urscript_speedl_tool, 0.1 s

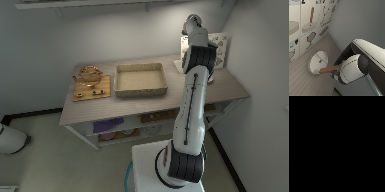R 432 556 726, 12 93 -35, 96 -1 28, 4, tips 22 48 176, 23 84 178, 9 64 89, -14 61 80, -31 59 72. Base. Camera 1526, 0 80 60, 100 0 0

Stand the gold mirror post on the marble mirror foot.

speedl(in_tool([0.021, 0.204, 0.099, 0.09, 0.05, 0.25]), a=5)
rq_move(255)
set_thumb([0.000, 0.000, 0.000])
set_index([0.000, 0.000, 0.000])
set_middle([0.000, 0.000, 0.000])
set_ring([0.000, 0.000, 0.000])
set_little([0.000, 0.000, 0.000])
set_base([0.000, 0.000, 0.00])
